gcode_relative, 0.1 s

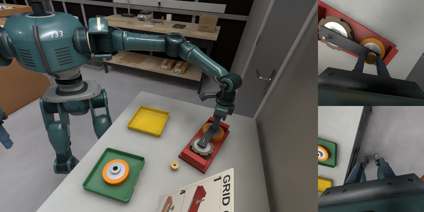R 453 -88 206, 0 -1 -100, 0 -100 1, 51. L 403 659 90, -1 0 -100, -79 61 1, 30. Base. Camera 837 263 583, -76 22 -61, 25 97 4

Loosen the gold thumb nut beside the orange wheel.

T2 G91 G1 X0.5 Y-0.5 Z-0.1 A0.0 B0.0 C6.0 S0.3
